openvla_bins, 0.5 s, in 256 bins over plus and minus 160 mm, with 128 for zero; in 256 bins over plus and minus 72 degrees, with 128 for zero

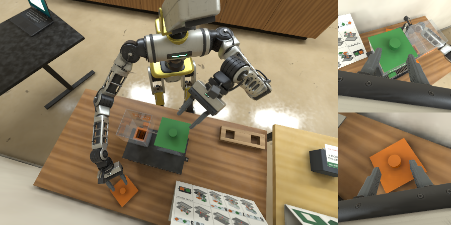R -259 378 789, 32 86 40, -90 41 -16, 59. L 59 21 512, -61 69 38, -63 -72 29, 52. Base. Camera 933, -1 -39 -92

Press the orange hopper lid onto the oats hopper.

138 156 141 128 128 128 138 128 128 128 128 128 128 120 128 128 128
